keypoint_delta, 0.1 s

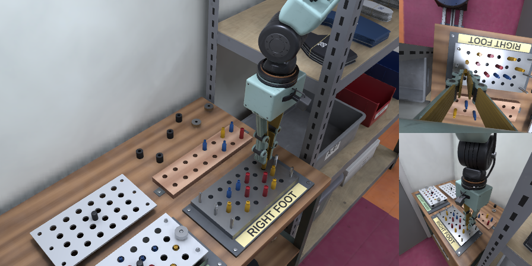R 177 759 754, 0 100 0, -71 0 -70, 10. Base. Camera 1688, 1 68 74, 100 -1 0

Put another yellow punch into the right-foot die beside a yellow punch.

R500510500497500497503500503 B500500500
